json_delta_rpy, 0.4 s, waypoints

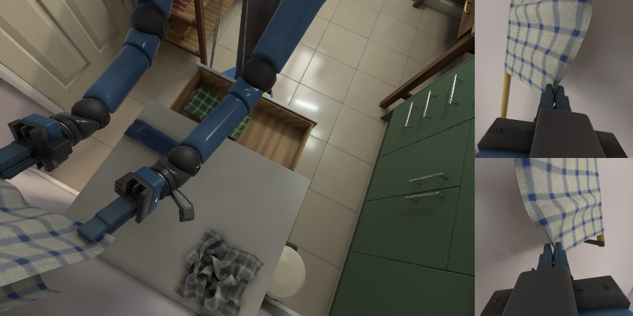R 860 -89 1163, 82 13 56, -56 -8 83, 8. L 857 102 1159, 82 -12 56, 56 -8 -83, 9. Base. Camera 759 265 1521, -30 -6 -95, -45 89 8

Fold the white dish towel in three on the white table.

{"right": {"position": {"x": -29.2, "y": -1.9, "z": 14.3}, "rotation": {"roll": -0.4, "pitch": 4.4, "yaw": 0.5}, "grip": 0.05}, "left": {"position": {"x": -28.2, "y": 0.3, "z": 16.3}, "rotation": {"roll": 0.5, "pitch": 4.3, "yaw": -0.4}, "grip": 0.06}, "base": {"forward": 0.1, "left": 0.0, "turn_left": 0.0}}
